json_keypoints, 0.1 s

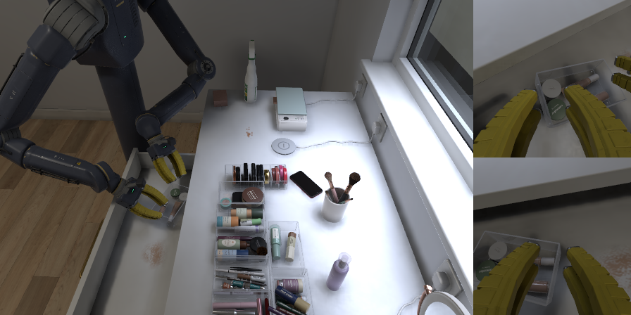R 279 -441 86, 75 5 -66, -10 -98 -18, 33. L 292 -287 88, 54 -49 -69, -46 -85 25, 33. Camera 650 -1109 1031, -11 71 -69, 99 15 0
{"right": {"points": [189.4, -447.0, 165.6, 281.7, -415.1, 91.0, 276.5, -466.9, 81.3]}, "left": {"points": [227.7, -228.2, 170.8, 279.8, -309.7, 95.0, 304.1, -264.5, 81.6]}}

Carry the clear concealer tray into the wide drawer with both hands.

{"right": {"points": [171.8, -442.9, 216.4, 264.0, -411.1, 141.9, 259.2, -462.0, 132.2]}, "left": {"points": [209.5, -224.5, 222.0, 262.3, -305.3, 146.1, 286.0, -260.9, 133.1]}}
